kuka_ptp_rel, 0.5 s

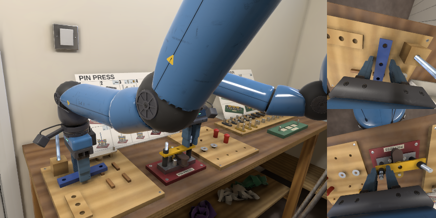R joints -23 10 90 0 -100 23, 463 -51 887, 0 0 -100, 0 100 0, 27. L joints 10 21 64 4 -86 -101, 552 285 836, 0 -7 -100, 100 0 0, 46. Torso joints 782. Base. Camera 2 450 1204, 74 -60 -30, -61 -79 7

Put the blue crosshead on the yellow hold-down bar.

L: PTP_REL {A1 0.13, A2 0.25, A3 -0.71, A4 0.07, A5 0.31, A6 -0.18}
L: GRIP(0.0)
